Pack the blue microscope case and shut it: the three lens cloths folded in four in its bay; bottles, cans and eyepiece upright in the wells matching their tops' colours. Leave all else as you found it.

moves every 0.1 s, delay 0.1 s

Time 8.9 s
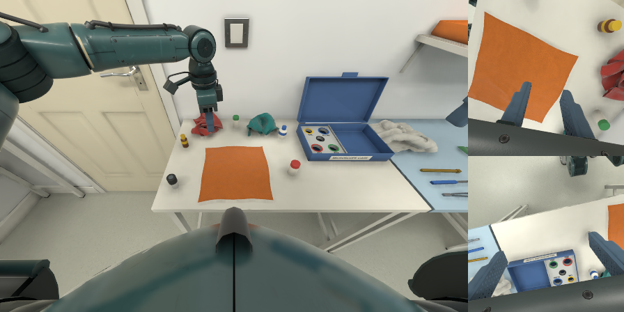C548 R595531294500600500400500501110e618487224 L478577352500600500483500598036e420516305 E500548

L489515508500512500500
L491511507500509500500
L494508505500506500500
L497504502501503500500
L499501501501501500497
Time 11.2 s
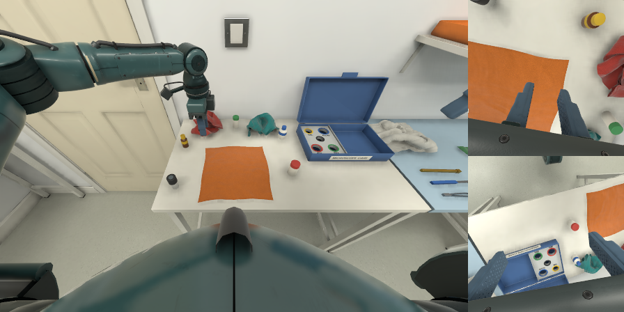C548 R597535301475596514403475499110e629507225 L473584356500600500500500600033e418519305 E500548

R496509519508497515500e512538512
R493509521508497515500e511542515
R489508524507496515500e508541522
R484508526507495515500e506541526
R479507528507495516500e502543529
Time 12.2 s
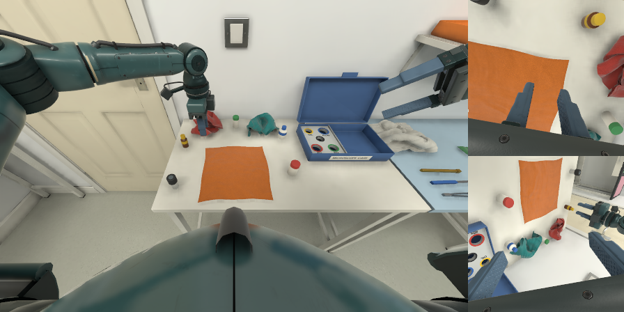C548 R576541329424561523435431469110e629549256 L473584356500600500500500600033e418519305 E500548

R444509529507484506500e475518548
R444521526507482499500e474508546
R449529521507482493500e475501540
R455533516508482490500e477496534
R458534512508482488500e478490531
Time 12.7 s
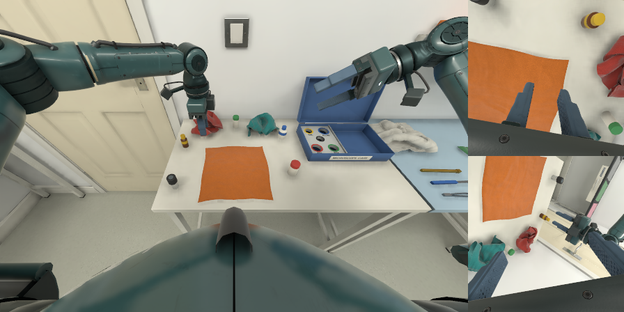C548 R547550342419559505449436442110e616553279 L473584356500600500500500600033e418519305 E500548

R461534509508482487500e477489529
R465532507509482486500e476486528
R469531506510482485500e476483526
R474529505510482484500e477480523
R480527505509483484500e476481521
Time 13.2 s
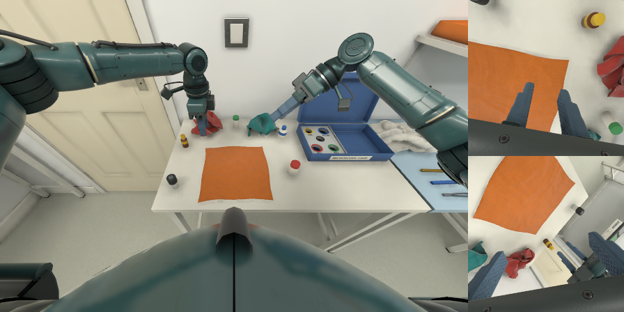C548 R527569347441580490462462416110e603545294 L473584356500600500500500600033e418519305 E500548

R486524506509484484500e477481518
R491522506509484484500e478479516
R495519507508485484500e478479514
R498515508507487484500e479481512
R501512509507488485500e481481509 Le500498500
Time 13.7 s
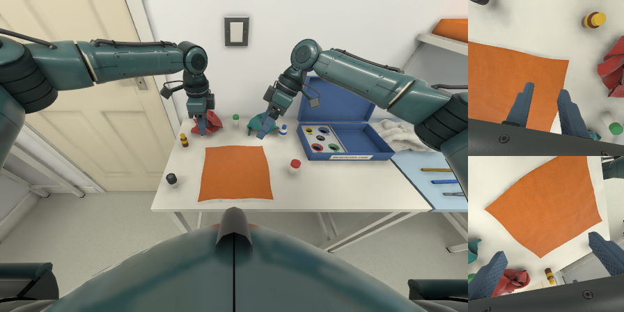C548 R523579351468594490479483404110e591534302 L473583356500600500500500600033e418519305 E500548

R504511509507489487500e485483506
R506507509506490488500e486485505
R506504508505492489500e487485504 L501499500
R506503507504494491500e488488504
R506502507504495493500e491491503
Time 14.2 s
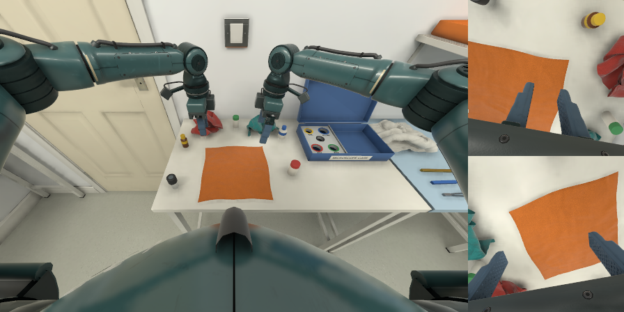C548 R525583355492600497494496400110e583526305 L473584356500600500500500600033e419519305 E500548

R505501505503496494500e495495501
R503500503502497496500e496496501
hold
hold
hold
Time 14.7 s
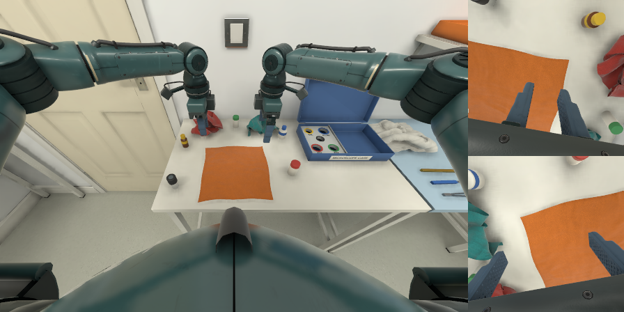C548 R527584357500600500500500400110e581524305 L473583356500600500500500600033e419519305 E500548

R500505502500500500491 L500505502
R500510504500500500474 L500510504
R500516506 L500516506
R500519507500500500460 L500519507
R500522507500500500460 L500521508
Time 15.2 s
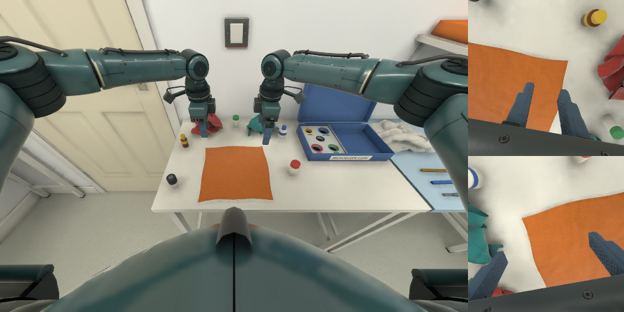C548 R527589360500600500500500400103e580528306 L473590358500600500500500600033e420523306 E500548

R500522508500500500460 L500521508
R500522508500500500460 L501522508
R499522508500500500460 L500521508
R500522507500500500460e491509502 L500521508e507510502
R500522506500500500467 L500522506e508510503
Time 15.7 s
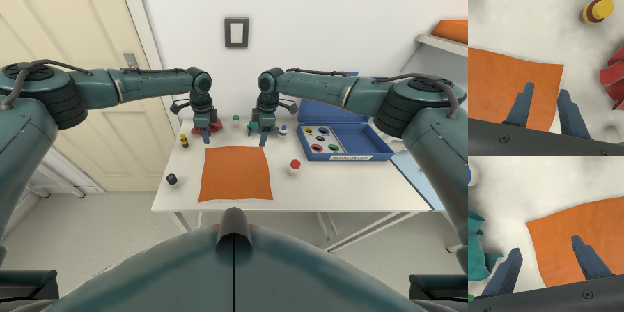C548 R527602364500600500500500400058e576534308 L473601362500600500501500600033e424530308 E500548

R500522504 L500522504e506512502
R500523501 L500522501e504513502
R500520500 L500520501e504510501
R500517500 L500518500
R500513500 L500513500
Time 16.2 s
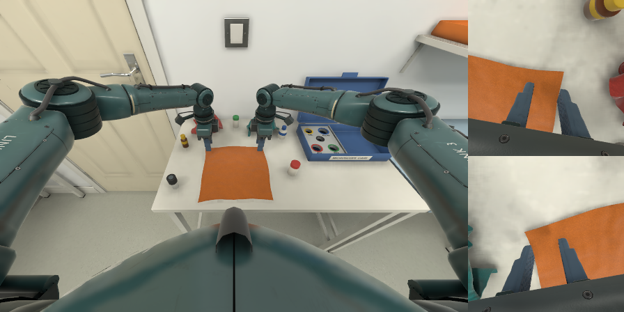C548 R527613365500600500500500400034e573540308 L473613363500600500501500600033e426535309 E500548

R500509500 L500509500
R500504500 L500504500
hold
hold
R500503501 L499503498
R500507502 L498507497
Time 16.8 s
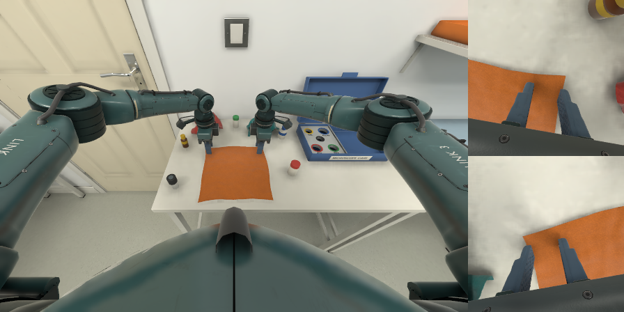C548 R527615365500600500500500400034e572542308 L473615363500600500500500600033e427537309 E500548

R499508502 L498508497
R499506501 L499506499
R500504500 L499505500
R500505500 L500504500
R500506500 L500503501
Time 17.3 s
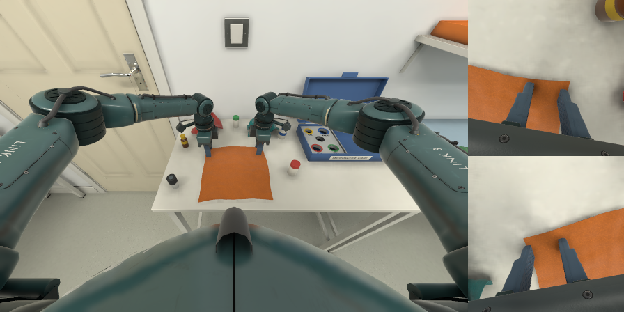C548 R527618366500600500500500400034e571543308 L472618362500600500500500600033e426539309 E500548

L500503501
hold
R500507499
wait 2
R500504499
R500502499499500500493 L500502500500500500494
hold
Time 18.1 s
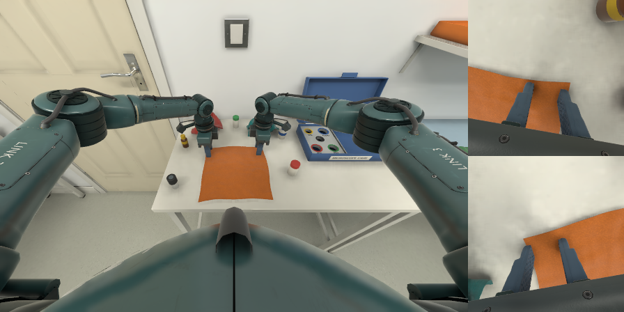C548 R527618366500600500500500400027e571543308 L472619362500600500500500600027e426539309 E500548

hold
hold
R500502500500500500496 L500502501500500500496
hold
hold
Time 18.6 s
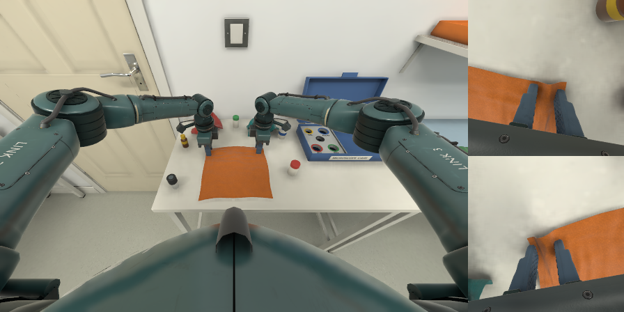C548 R527618366500600501500501400023e571543308 L472619362500600500500500600023e426539309 E500548

hold
R501502500499500500494 L500502500500500500494
hold
hold
R500502499
R500502499500500500496 L500502500499500500495
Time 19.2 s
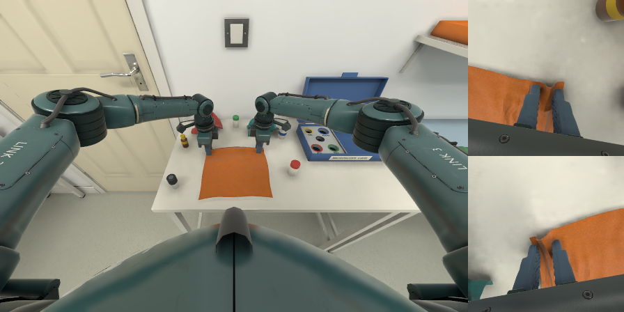C548 R527618366500600500500500400017e571543308 L473619362500600500500500600017e426539309 E500548

hold
L500502500500500500500
hold
hold
R500502500500500500493 L500502500500500500495
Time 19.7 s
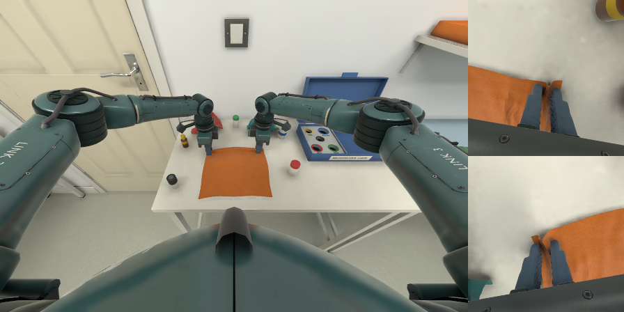C548 R527618366500600500500500400013e572543308 L473619362500600500500500600012e426539309 E500548

R500502500500500500493
R501502500499500500504 L499502499500500500503
hold
hold
L500502500
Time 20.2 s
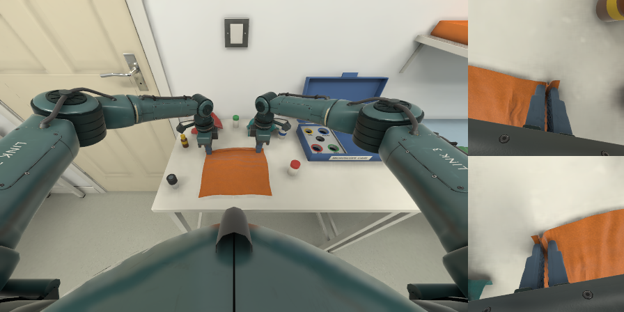C548 R527618366500600500500500400007e571543308 L473619362500600500500500600005e426539309 E500548

R500502500500500500495 L500502500499500500495
hold
L500502500500500500500
hold
hold
hold
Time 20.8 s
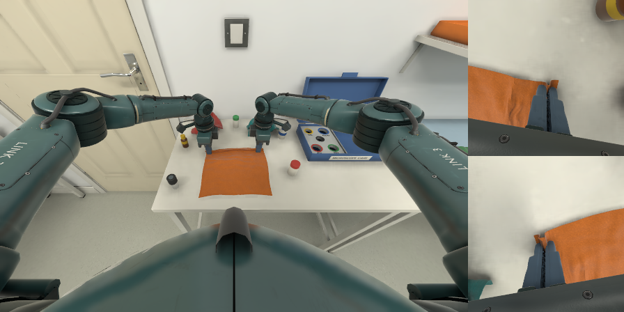C548 R527618366500600500500500400002e571543308 L473619362500600500500500600002e426539309 E500548

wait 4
R501493497502500500500 L500493497502500500500
R501484494505500500500 L500484494504500500500
R501478492506500500500e519480497 L500478492506500500500e485479496
R500479490506500500500 L500479490506500500500
R500480489506500500500 L500481489506500500500
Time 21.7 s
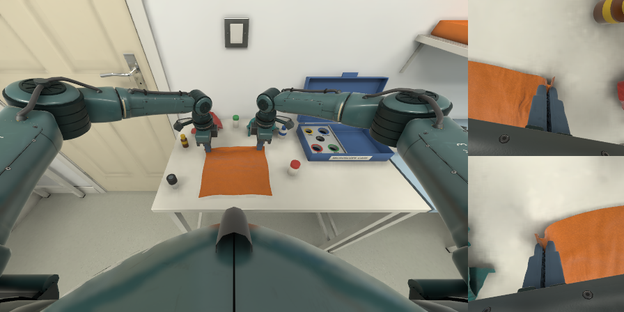C548 R527610362500600508500508400002e579536307 L473611359500600508500492600002e420532307 E500548

R501481487505500500500 L500482488505500500500
R501482486505500500500 L500483486505500500500
R501484484505500500500 L500484484506500500500
R501486482506500499500 L500486482506500500500
R501487481506500499500 L500488482505500500500
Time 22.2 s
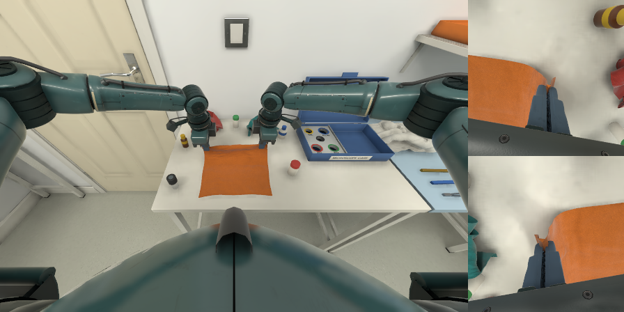C548 R527601354500598519500519402002e588530303 L473602351500598519500481598002e412524304 E500548

R501490480505500500500 L500490481505500500500
R501492479505500500500 L500491480505500500500e492488494
R501494479506500500500 L500494479506500500500
R501495478506500500500e511491493 L500496478506500500500
R501498478505500500500 L501498478505500500500
